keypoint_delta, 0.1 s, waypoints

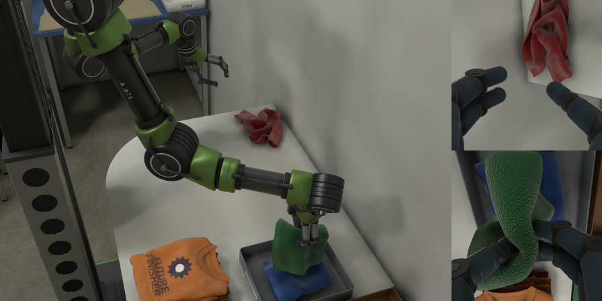R 197 979 808, 0 100 0, 30 0 -95, 6, tips 0 -11 142, 12 12 144, -12 12 145. L -17 928 1472, 74 67 3, -67 74 -4, 39, tips 0 28 146, 12 -27 147, -12 -28 147. Base. Camera 1152, 0 65 76, 100 0 0

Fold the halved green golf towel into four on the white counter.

R478490564502500495499500506t500523486i500482492m500481491 L500500499497503501503497503t500500500i500500500m500501500 B501501500
